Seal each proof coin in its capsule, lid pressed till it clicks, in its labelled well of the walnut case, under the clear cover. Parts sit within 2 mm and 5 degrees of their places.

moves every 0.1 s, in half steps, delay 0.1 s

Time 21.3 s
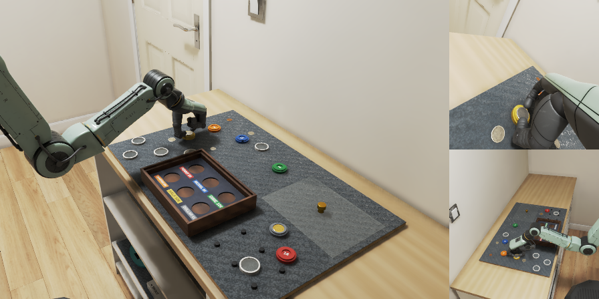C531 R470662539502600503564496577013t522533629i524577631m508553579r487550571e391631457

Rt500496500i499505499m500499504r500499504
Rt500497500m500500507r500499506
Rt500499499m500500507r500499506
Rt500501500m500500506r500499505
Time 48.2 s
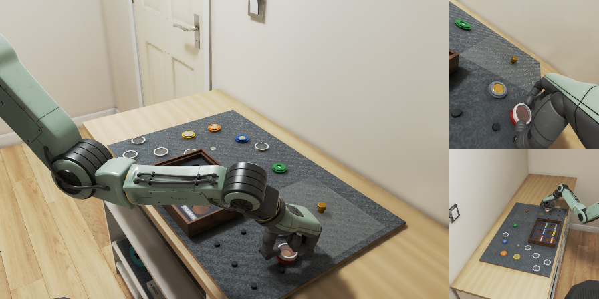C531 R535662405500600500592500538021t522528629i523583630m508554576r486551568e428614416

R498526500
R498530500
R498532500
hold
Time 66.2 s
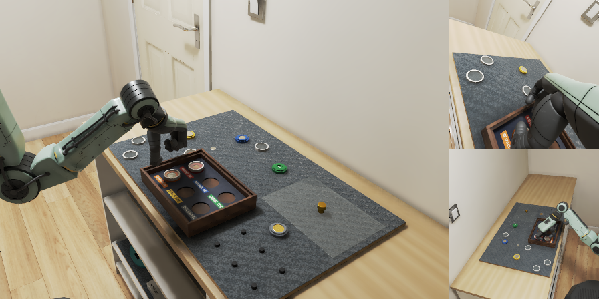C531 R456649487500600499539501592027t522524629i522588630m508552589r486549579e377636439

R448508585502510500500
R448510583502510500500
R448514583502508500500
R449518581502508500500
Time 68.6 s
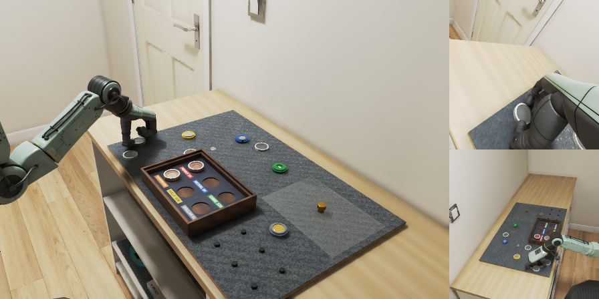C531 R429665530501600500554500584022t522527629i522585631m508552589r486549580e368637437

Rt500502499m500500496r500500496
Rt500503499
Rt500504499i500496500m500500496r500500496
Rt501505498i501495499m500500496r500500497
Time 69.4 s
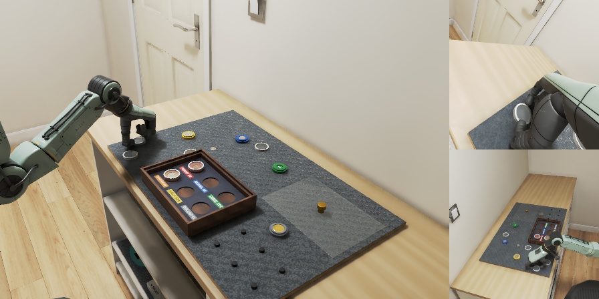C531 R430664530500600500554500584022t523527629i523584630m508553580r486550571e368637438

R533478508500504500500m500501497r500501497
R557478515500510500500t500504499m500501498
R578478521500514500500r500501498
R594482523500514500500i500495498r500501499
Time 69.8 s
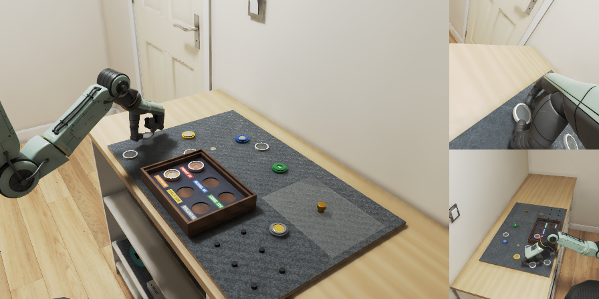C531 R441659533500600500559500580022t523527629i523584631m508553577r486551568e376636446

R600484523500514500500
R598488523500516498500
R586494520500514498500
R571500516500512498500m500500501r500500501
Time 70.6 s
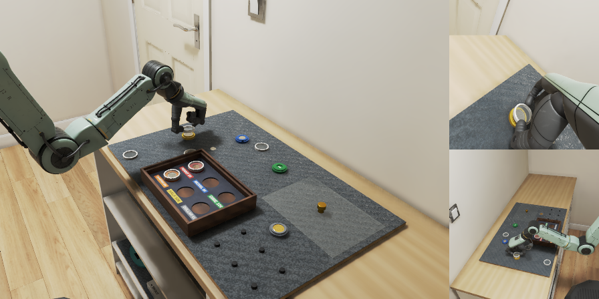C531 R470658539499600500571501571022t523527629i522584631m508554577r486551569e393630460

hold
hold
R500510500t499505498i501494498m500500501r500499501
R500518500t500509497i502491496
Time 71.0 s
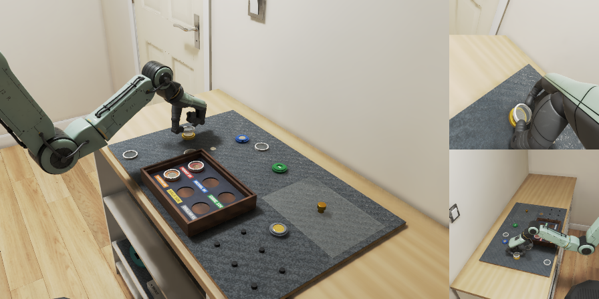C531 R470659539500600500571500571022t523527629i522584631m508554578r486551569e392631460

R500516500t500512496i502488495
R500512500m500500499r500501499
R500514500t500513496i502487495m500500498
R500514500r500501498
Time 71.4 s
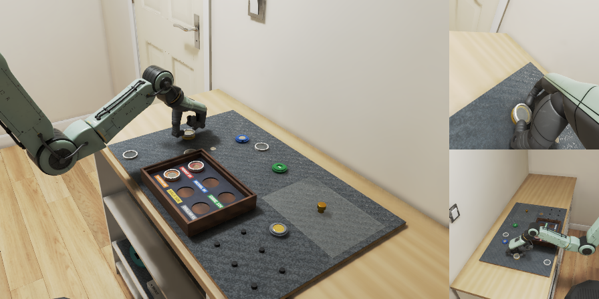C531 R470662539500600500571500571023t523527629i523584630m508554577r486551569e392631459

R500520500
R500526500
R498530498
R498534500
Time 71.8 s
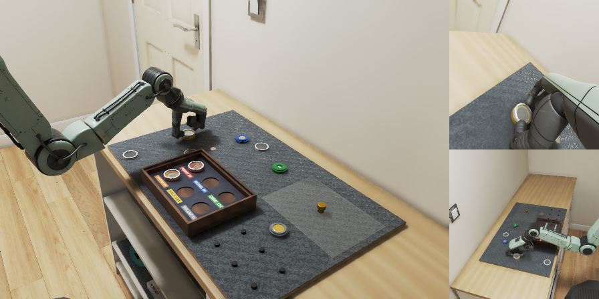C531 R470663539501600501571499571023t523527628i523584629m508554576r486552567e392631459

hold
R500528500498500502500
R500520500
R498510500
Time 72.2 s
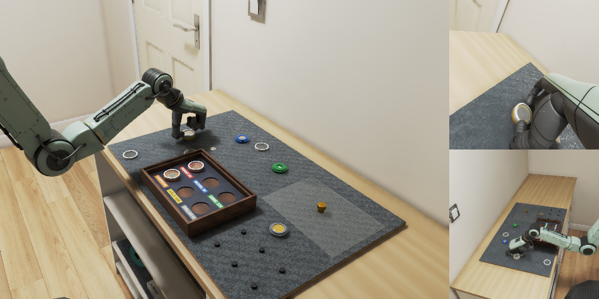C531 R470663539501600501571499571023t522527629i523584629m508554576r486552567e391631459

R498498500
R498488500
R498480500
R500476500
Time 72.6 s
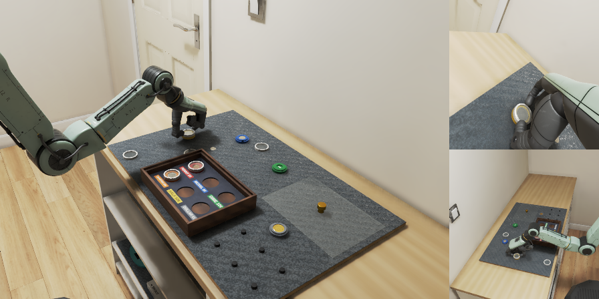C531 R470661539500600500571500571023t522527629i523584630m508554576r486552567e392631459

R500484500
hold
hold
hold
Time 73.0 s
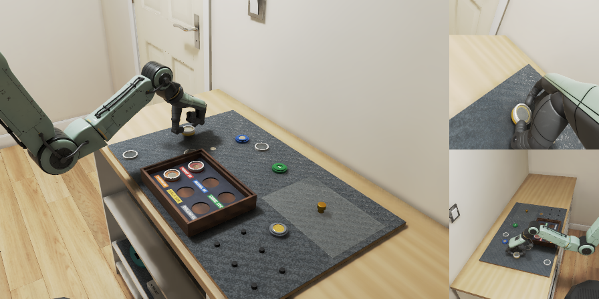C531 R470659539500600500571500571023t522527629i523584630m508554576r486552567e392631460

R500490496500502500500
R501482488500504500500t501511496i502490496m500501499
R501474470500508500500t500509497i501491497
R502470448500516500500t501508497i501492497
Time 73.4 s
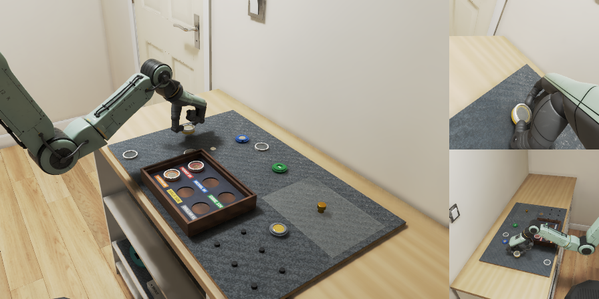C531 R470655536500600500573500568023t522527629i523584630m508554576r486552567e392631459

R505470424500522500500t501507498i501493498
R506474408498526500500t500506498i501494498
R505480402498530500500
R505484400500530502500t500505498
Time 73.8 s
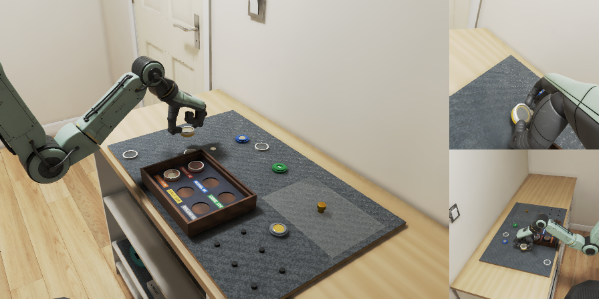C531 R471649517501600501585499553023t523527629i523584630m508554575r486552567e387633451

R506488398498530502500t500505498i501495498
R506492398498532500500
R506496398498532500500m500499501
R506498398498530502500r500500501
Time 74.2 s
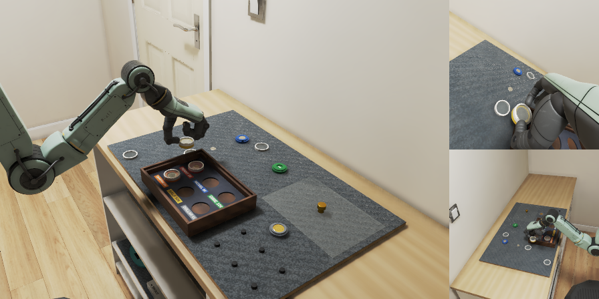C531 R472647494500600501595499531023t523527629i523584631m508554576r486552567e381635444

R508500398498530502500
R508504398498532500500
R506508398498532500500m500500501
R505510400498530500500
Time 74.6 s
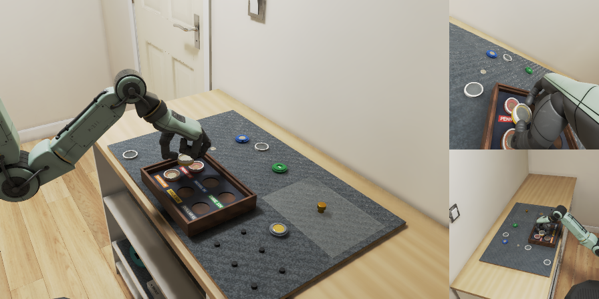C531 R473648471500600502600500508023t523527629i523584631m508553576r486552568e375636439

R504518416496526500500t500504499
R503522434496520500500r500499501
R503522458498512500500
R502518480498506500500
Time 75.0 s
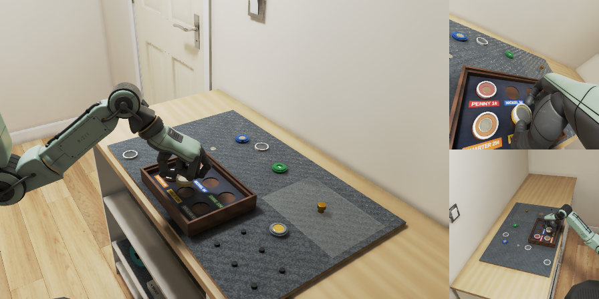C531 R474652457500600501600500492023t523527629i523584630m508554577r486551569e370637437

R501510494
R500504498
hold
hold
R500510502
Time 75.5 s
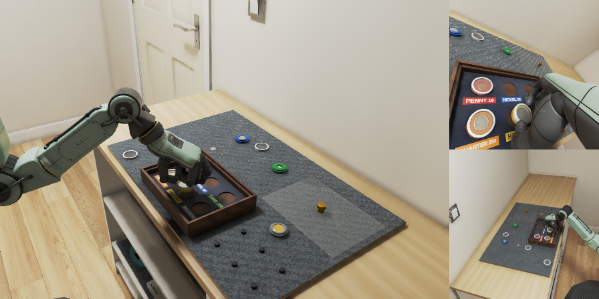C531 R474653456500600500600500491023t523527629i523584630m508554577r486551569e370637436

R500520504
R500520502
R500514500
R500510500
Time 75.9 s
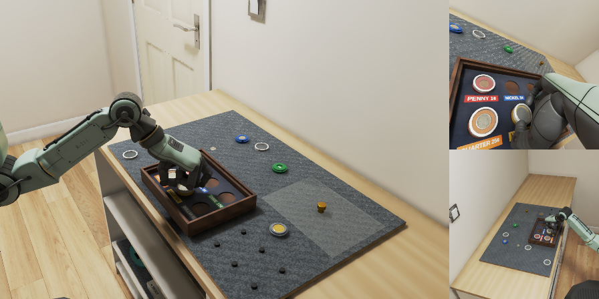C531 R474657456500600500600500492023t523527629i523584630m508554577r486551569e368637436

R500508500
hold
hold
Rt499503499i500497499
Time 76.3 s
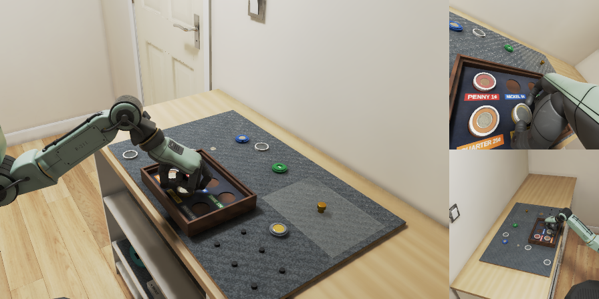C531 R474658456500600500600500492023t522527629i523584630m508554577r486551569e367637436

R500500502t500501500i500499500
Rt500499500i500501500
R500500500
Rt500498500i500501500
Ri500502500
R500498500m500499505r500499504
R500490500m500500507r500499506
R496482504t500501499m500500507r500498508
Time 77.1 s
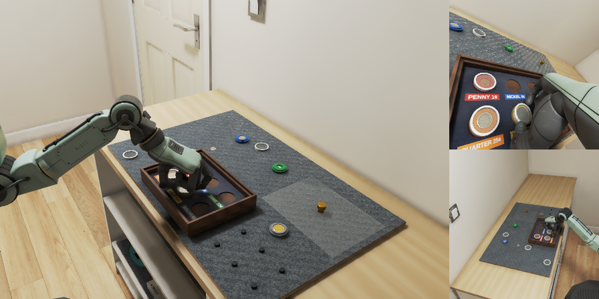C531 R474657456500600500600500492026t522525629i523586630m508553582r486550573e368637436

R482476518m500500507r500499506
R466472536500496500500t499499499i499502500r500499504
R449476555500494500500m500500504
R438484567500494502500i499502500r500500501
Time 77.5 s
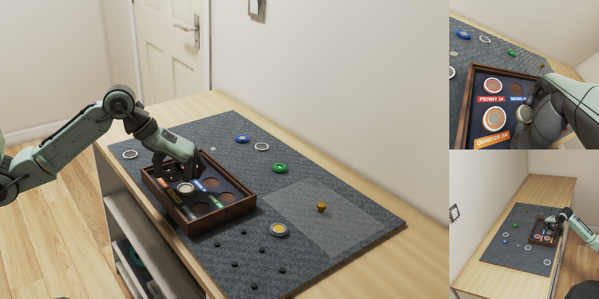C531 R467652464501600500600499494027t522524628i522588630m508553589r486548579e366637435

R433492573500492502500
R433496575502492502500
R431500575502492502500
R431502575502492502500
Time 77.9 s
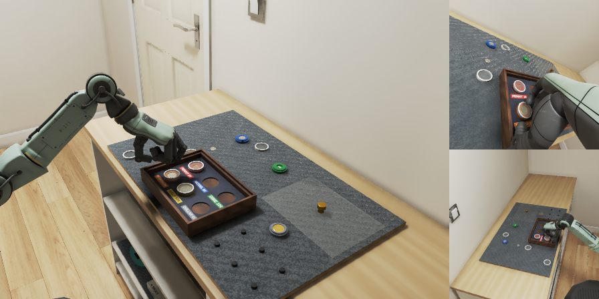C531 R452650480501600500600499499028t522524628i522589630m508553590r486549579e362636432

R431506575502492502500
R431510575502492502500
R431514573502492502500
R436520571500492502500
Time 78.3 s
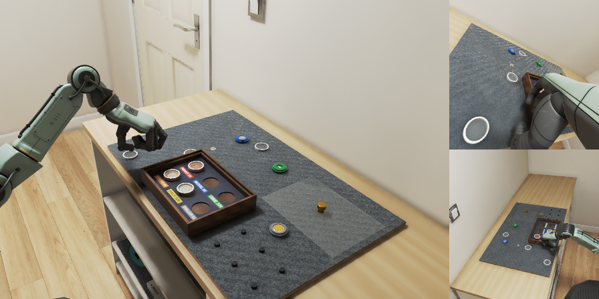C531 R436652497501600500600499505028t522524628i522589630m508553590r486549579e362636429

R447526560500494502500
R459530546502496502500
R475528527
R488522513502498502500
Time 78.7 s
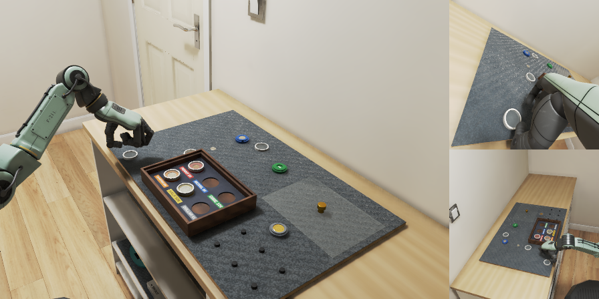C531 R427658507501600500600499508028t522524628i522589630m508553590r486549579e364636429

R498512504
hold
hold
hold
R500510500
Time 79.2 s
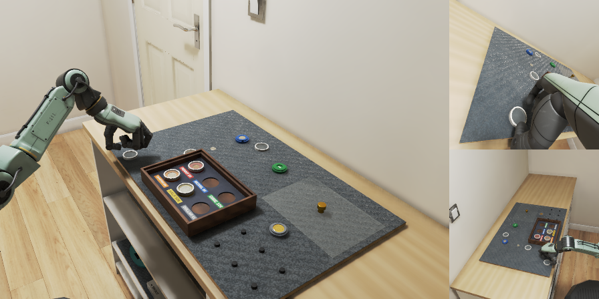C531 R427659507500600500600500509028t522524628i522589630m508553590r486549579e364636429

R500520500
R502524502
R502520500t501501500i500499500
R500512500t501505500i501495500
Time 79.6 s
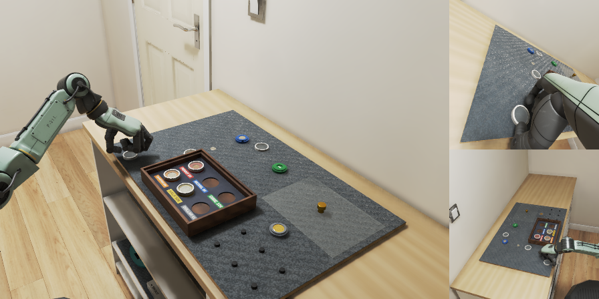C531 R427664508500600500600500509028t522524628i522589630m508553590r486549579e363636427

R500506500
Rt500504500i500495500
Rt500498500i499500500
Rt500501499i500498499m500500499r500500499
Rt500503499i501496499m500499496r500500497
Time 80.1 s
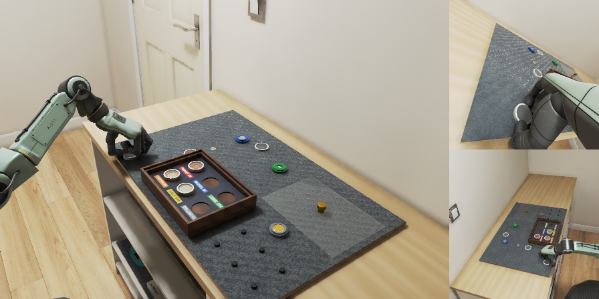C531 R427665508500600500600500509023t522527628i522585630m508553589r486549579e363636427

Rt500503499i500497499r500500496
Rt500504499i500495499m500500496
Rt500505499i501494499m500500496r500500497
Rm500500496r500500497
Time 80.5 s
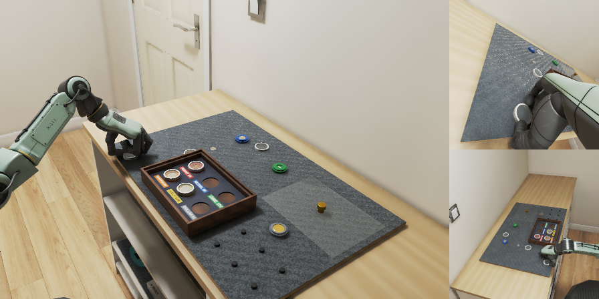C531 R427665508500600500600500509022t522527629i522585630m508552584r486549575e363636427

R500500500i501494498m500500496r500500497
R500492500m500500496r500501497
R502480498m500500496r500501497
R513464489t500504499i500495499m500500497r500501497
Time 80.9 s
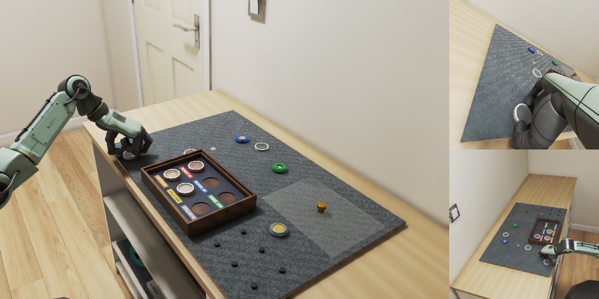C531 R427663507500600500600500508022t522527629i523584630m508552579r486549571e363636428

R527452479m500501498r500501497
R546452463500502500500i501496499r500501498
R564458451m500501499r500501499
R573466444498502500500
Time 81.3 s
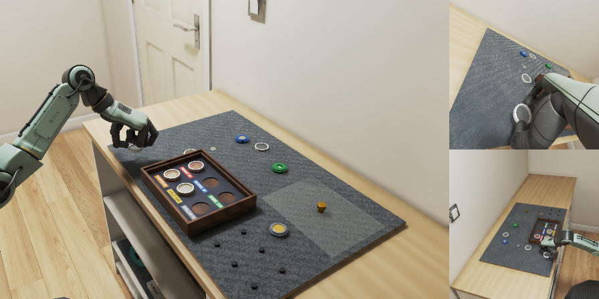C531 R437652500500600501600500508023t522527629i523584631m508553577r486551568e363637431

R577472440498504500500
R579478439
R579482439500504498500m500500501
R579486439r500500501
